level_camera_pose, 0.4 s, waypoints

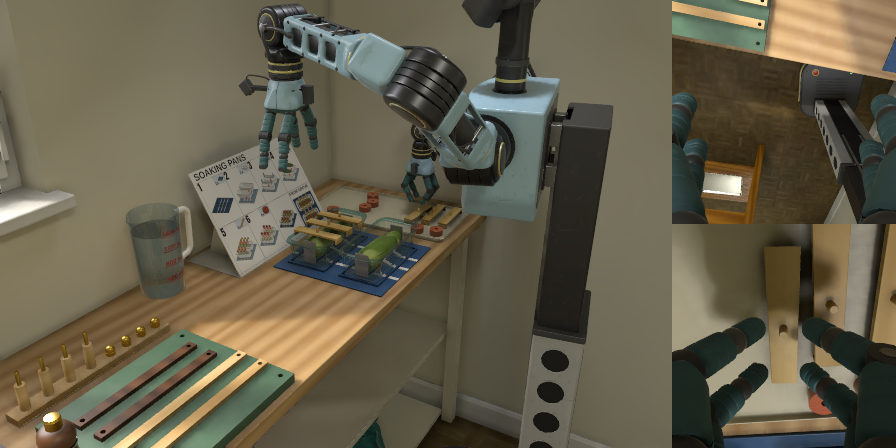R 248 753 1873, 0 100 0, 82 0 -58, 23, tips 19 -20 131, 19 20 131, -19 20 131, -19 -20 131. L -90 358 1121, 0 100 0, 38 0 92, 112, tips 19 66 131, 19 -66 131, -19 -66 131, -19 66 131. Base. Camera 824, -1 41 91, 100 2 0
R562688718500600500582500442023t500500500i500500500m500500500r500500500 L478590530500600500538500592112t500500500i500500500m500500500r500500500 B500500500

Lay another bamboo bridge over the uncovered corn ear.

R562697718500600500582500442023t500500501r500500501
